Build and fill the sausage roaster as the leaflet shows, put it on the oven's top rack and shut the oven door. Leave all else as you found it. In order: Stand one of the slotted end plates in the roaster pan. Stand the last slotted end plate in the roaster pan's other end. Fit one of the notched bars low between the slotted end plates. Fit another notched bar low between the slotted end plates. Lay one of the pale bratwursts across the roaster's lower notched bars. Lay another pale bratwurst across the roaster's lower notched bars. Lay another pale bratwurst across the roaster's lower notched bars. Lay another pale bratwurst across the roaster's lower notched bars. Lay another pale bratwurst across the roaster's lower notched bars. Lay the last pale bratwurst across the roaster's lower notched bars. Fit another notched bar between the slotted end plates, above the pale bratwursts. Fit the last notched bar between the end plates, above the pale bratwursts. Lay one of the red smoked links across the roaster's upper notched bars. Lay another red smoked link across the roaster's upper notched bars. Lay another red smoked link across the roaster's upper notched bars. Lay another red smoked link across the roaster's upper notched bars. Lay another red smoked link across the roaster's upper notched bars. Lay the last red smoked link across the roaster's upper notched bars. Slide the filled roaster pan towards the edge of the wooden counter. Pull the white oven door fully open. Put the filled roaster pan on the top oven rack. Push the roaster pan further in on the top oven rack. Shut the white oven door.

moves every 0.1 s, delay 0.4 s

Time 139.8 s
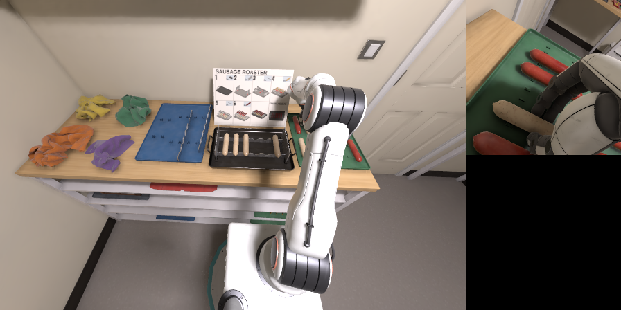C554 R601664428501599514600500496022t522546676i534589678m509590676r486560583l469558575e548559322 E503553

R500493497i500494498
R499481490
R493472484
R482470480
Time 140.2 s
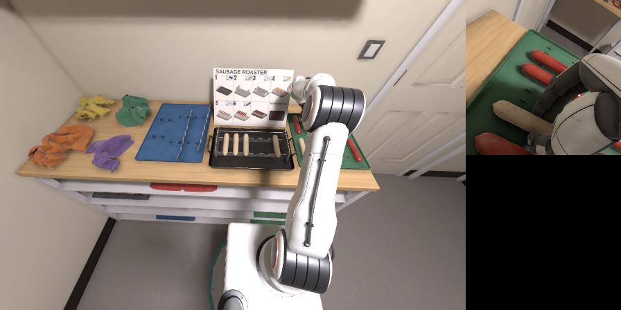C554 R601664428501599514600500496022t522546676i533588678m509589677r485561580l469560573e548560323 E503553

R471473479499500501500
R465477479499500501500
R460478479
R458478479
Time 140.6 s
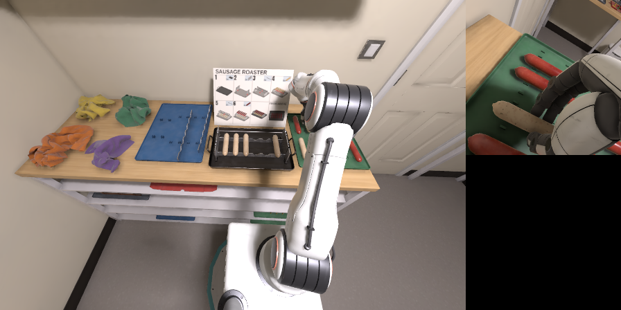C554 R599656424501599515600500496021t522546676i534588678m509589677r486561580l469560572e545552315 E503553

R459481479499500501500
R459485478499500502500
R456489477
R456493477
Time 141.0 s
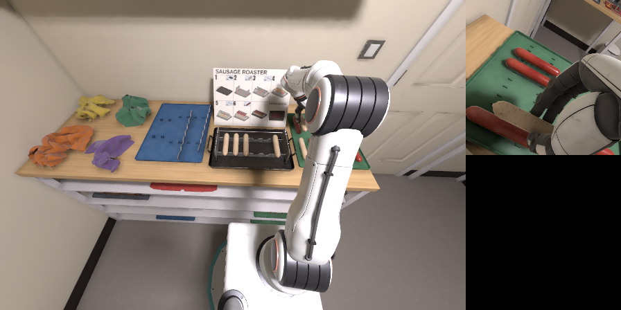C554 R581644414501599515600500496021t522546676i534588678m509589677r486561580l469560572e538544304 E503553

R456498477
R456501477499500502500
R456505477
R457509477
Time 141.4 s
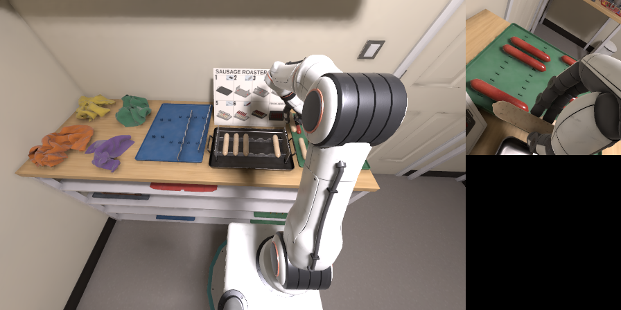C554 R565640406500599515600501496021t522546676i534588678m509589677r486561580l469560572e533539295 E503553

R457513478
R458516478499500502500
R462516480
R471513484
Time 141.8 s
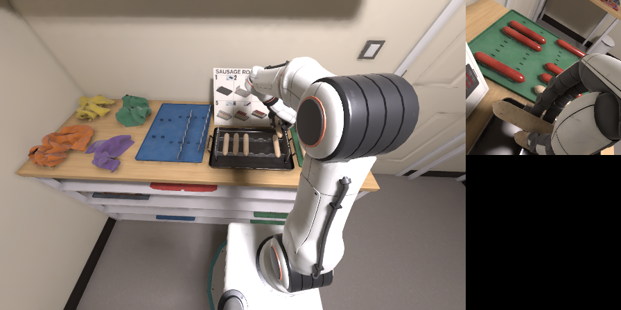C554 R545641396499599515600502496021t522546676i534588678m509589677r486561580l469560572e529537288 E503553

R481508490
R492504495
hold
hold
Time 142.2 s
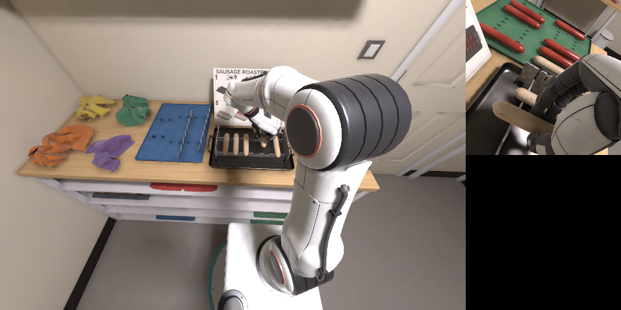C554 R528647388498599515600502496021t522546676i534588678m509589677r486561580l469560572e525537287 E503553

hold
R500511498501500501500
R500524498502500501500
R501525499t502511497m499495498
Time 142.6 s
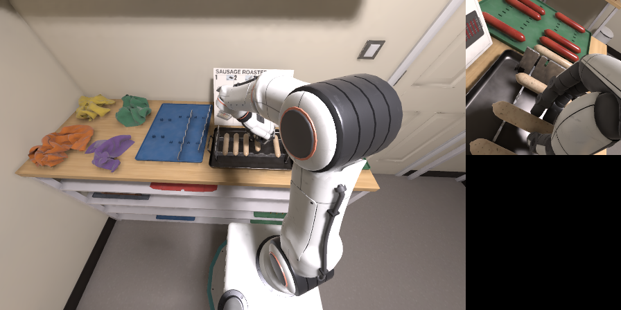C554 R524649386498599515600503496021t522546676i534588678m509589677r486561580l469560572e524537287 E503553

R501518499
R501509499
R501502499
hold
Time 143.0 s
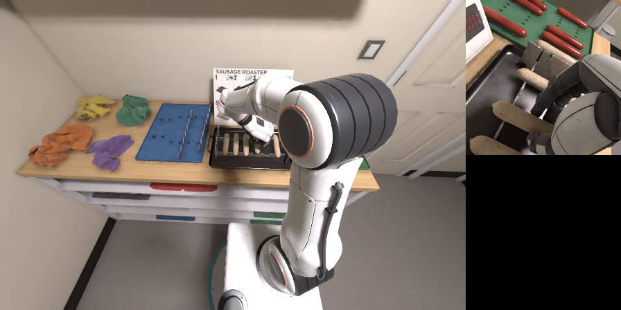C554 R524656386497599516600504496021t522546676i534588678m509589677r486561580l469560572e523538290 E503553

hold
R500499499501501500500t501505498i499497499m500498499
Rt499500500i500499500m500499500
R501498499500500500500t500499500i500501500m500501500
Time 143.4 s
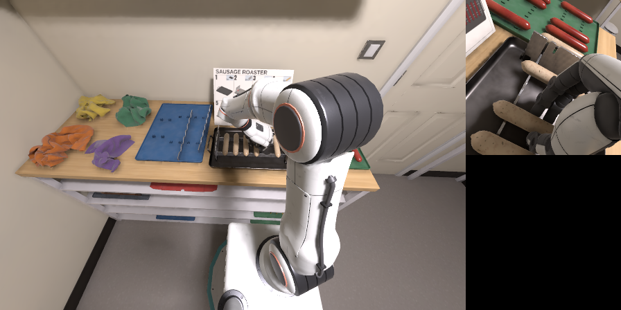C554 R524660386497599516600504496021t522546676i534588678m509588677r486561580l469560572e523538291 E503553

Rt500498500i500502500m500502500
R500498499t500498500i500502500m500502500
R501495499t500498500i500503500m500503500
R506483498t500497500i500503500m500503500
R513471497499500499500t500497500m500502500r500499502l500499502
